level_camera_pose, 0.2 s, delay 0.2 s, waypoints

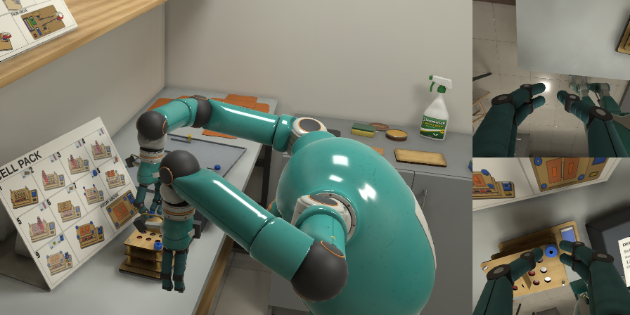R -176 757 1314, -1 100 -1, 52 1 85, 25, tips 0 -21 145, 12 20 146, -12 20 146. L -76 687 935, 0 100 0, 14 0 99, 17, tips 0 18 145, 12 -17 146, -12 -17 147. Base. Camera 858, 2 41 91, 100 -6 0
R456689579499600499552501585025t500500500i500500500m500500500 L481672484500600500514500599017t500500500i500500500m500500500 B500500500

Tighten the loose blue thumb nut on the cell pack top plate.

R456689579499600500552501585023i500501500 Lm500501500 B500501500
